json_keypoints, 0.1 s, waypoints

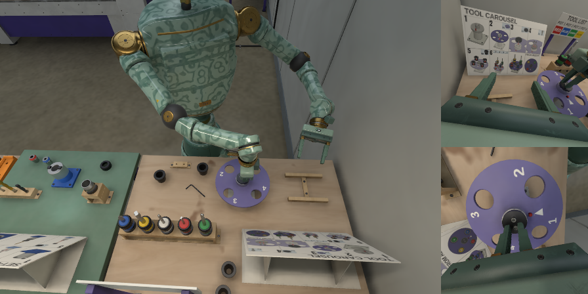R 531 25 152, 0 0 -100, -90 43 0, 15. L 594 267 229, 69 -61 -40, -66 -75 1, 75. Base. Camera 921 -215 971, -56 20 -81, 38 93 -3
{"right": {"points": [531.7, 24.9, 272.1, 547.0, 17.5, 152.1, 515.3, 32.6, 152.2]}, "left": {"points": [511.4, 340.1, 276.8, 562.6, 231.6, 229.2, 625.2, 302.9, 228.6]}, "base": [0.0, 0.0, 0.000]}

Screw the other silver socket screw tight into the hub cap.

{"right": {"points": [538.9, 32.3, 272.7, 554.4, 24.9, 152.7, 524.2, 39.5, 152.6]}, "left": {"points": [512.8, 339.4, 276.2, 563.9, 230.9, 228.5, 626.5, 302.3, 227.8]}, "base": [0.3, -0.1, 0.000]}
